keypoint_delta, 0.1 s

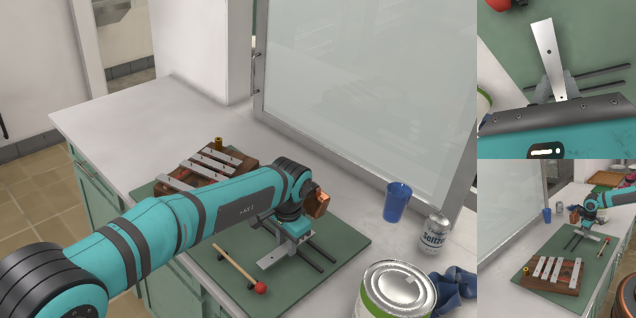R 129 811 744, 7 100 6, -62 -1 79, 28. Camera 865, 1 59 81, 100 -1 0

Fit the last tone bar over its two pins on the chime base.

R468472532479500517518500478
